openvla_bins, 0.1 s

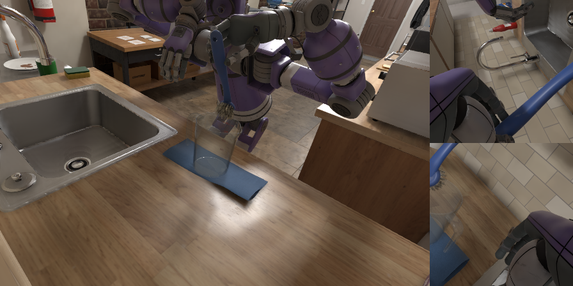R -110 -200 747, -15 87 48, -29 42 -86, 38, tips 15 20 124, 21 73 126, 4 73 125, -13 74 121. L 14 -172 507, -54 72 -43, 83 41 -37, 19, tips 14 -30 124, 20 -64 125, 4 -64 125, -12 -60 121. Camera 472, 11 -82 -56

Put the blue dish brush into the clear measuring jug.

128 128 128 128 128 128 100 128 128 128 128 128 128 128 128 128 128 128 128 126 137 135 128 128 128 11 128 128 128 128 128 128 128 128 128 128 128 128
